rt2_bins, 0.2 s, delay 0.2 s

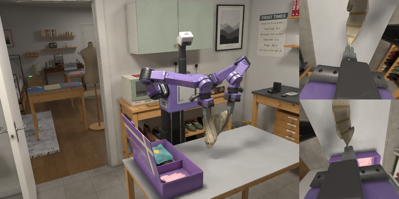R 476 -109 292, 0 11 -99, 100 0 0, 2. L 478 74 291, 0 -11 -99, -100 0 0, 2. Base. Camera 1524 -966 786, -87 40 -27, 43 90 -5

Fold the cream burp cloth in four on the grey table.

0 128 127 129 128 128 128 239 128 128 128 128 128 128 255 128 128 128
